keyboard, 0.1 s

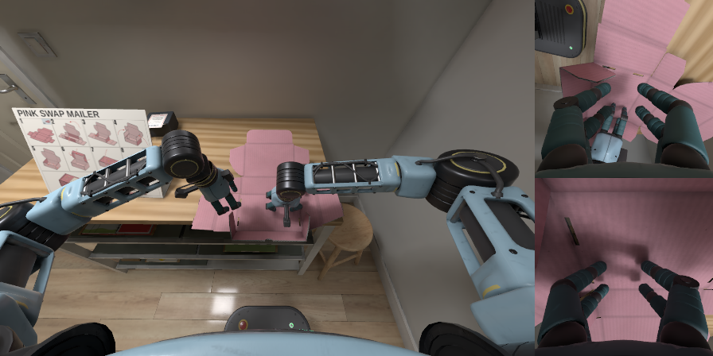R 53 525 326, 0 95 31, -100 0 1, 44, tips 19 -30 131, 19 30 131, -19 30 131, -19 -30 131. L -108 434 288, 22 96 20, -31 -13 94, 34, tips 19 25 131, 19 -25 131, -19 -25 131, -19 25 131. Base. Head 0 50. Camera 549, 0 77 64, 100 0 0

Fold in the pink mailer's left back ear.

R> x1 L> a9 r1 w12 i1 q7 l2
